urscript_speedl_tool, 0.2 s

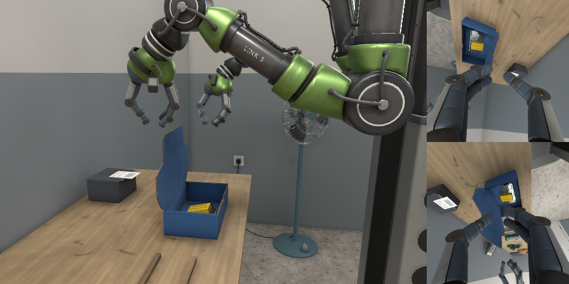R -9 141 936, -21 90 -38, 90 3 -43, 18, tips 0 -18 146, 12 17 146, -12 17 146. L -127 91 647, -8 91 42, -99 -3 -12, 18, tips 0 18 146, 12 -17 147, -12 -17 147. Base. Camera 396, 0 22 98, 100 0 0

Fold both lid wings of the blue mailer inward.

speedl(in_tool([-0.015, -0.184, 0.109, 0.04, 0.00, -0.02]), a=5) # right
rq_move(219) # right
set_thumb([0.000, 0.000, 0.000]) # right
set_index([0.000, 0.000, 0.000]) # right
set_middle([0.000, 0.000, 0.000]) # right
speedl(in_tool([0.083, -0.016, 0.139, 0.00, 0.00, 0.00]), a=5) # left
rq_move(218) # left
set_thumb([0.000, 0.000, 0.000]) # left
set_index([0.000, 0.000, 0.000]) # left
set_middle([0.000, 0.000, 0.000]) # left
set_base([-0.002, 0.002, 0.00])
